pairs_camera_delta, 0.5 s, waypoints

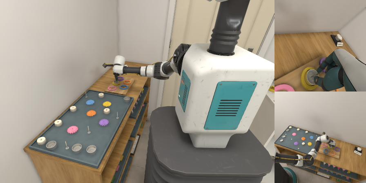R -170 -106 1280, -3 80 60, -26 -58 77, 3, tips 15 34 125, 16 59 126, 6 44 73, -10 40 65, -21 39 58. Base. Camera 650, 4 -85 -52

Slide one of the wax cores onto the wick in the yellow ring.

position x=+0 y=-10 z=-6 rotation rx=+0.2 ry=+0.0 rz=+0.0 grip=+4 thumb thumb_x=+0 thumb_y=-4 thumb_z=+0 index index_x=-1 index_y=+5 index_z=+0 middle middle_x=+0 middle_y=+0 middle_z=+1 ring ring_x=+0 ring_y=+0 ring_z=+2 little little_x=+0 little_y=+0 little_z=+0 | base forward=+0 left=+0 turn_left=+0.0
